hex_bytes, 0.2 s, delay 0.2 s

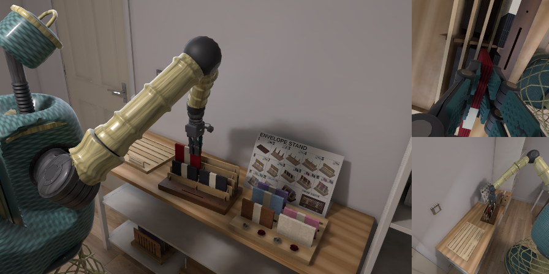R -29 740 1304, 0 100 0, -50 0 -87, 12. Base. Camera 1744, 1 45 89, 100 -3 0

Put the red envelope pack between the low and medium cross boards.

7FF7FD932800800800FFC800800800
